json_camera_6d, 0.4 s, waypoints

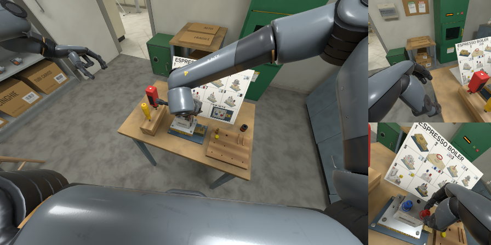R 25 -30 576, -1 56 83, 48 -72 50, 3, tips 15 32 123, 25 58 125, 6 44 71, -13 40 63. L -383 -230 542, 48 60 64, -30 79 -53, 61, tips 17 -8 124, 27 -85 125, 6 -86 124, -13 -40 67. Base. Head 5 56. Camera 1435, 0 -56 -83
{"right": {"position": [0.025, -0.030, 0.576], "rotation": [-0.876, -0.400, 0.268, 0.481, -0.722, 0.498], "gripper": 0.003, "thumb": [0.015, 0.032, 0.123], "index": [0.025, 0.058, 0.125], "middle": [0.006, 0.044, 0.071], "ring": [-0.013, 0.040, 0.063]}, "left": {"position": [-0.383, -0.230, 0.542], "rotation": [0.827, -0.066, -0.559, -0.296, 0.794, -0.531], "gripper": 0.061, "thumb": [0.017, -0.008, 0.124], "index": [0.027, -0.085, 0.125], "middle": [0.006, -0.086, 0.124], "ring": [-0.013, -0.040, 0.067]}, "base": [0.000, 0.000, 0.000], "head": [0.093, 0.977]}

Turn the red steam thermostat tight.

{"right": {"position": [0.023, -0.028, 0.575], "rotation": [-0.225, -0.807, 0.547, 0.974, -0.183, 0.131], "gripper": 0.000, "thumb": [0.018, 0.044, 0.119], "index": [0.024, 0.046, 0.120], "middle": [0.006, 0.044, 0.066], "ring": [-0.013, 0.040, 0.059]}, "left": {"position": [-0.382, -0.230, 0.542], "rotation": [0.827, -0.066, -0.559, -0.296, 0.794, -0.532], "gripper": 0.062, "thumb": [0.017, -0.008, 0.123], "index": [0.027, -0.085, 0.125], "middle": [0.006, -0.086, 0.124], "ring": [-0.013, -0.041, 0.066]}, "base": [0.000, 0.000, 0.001], "head": [0.093, 0.977]}
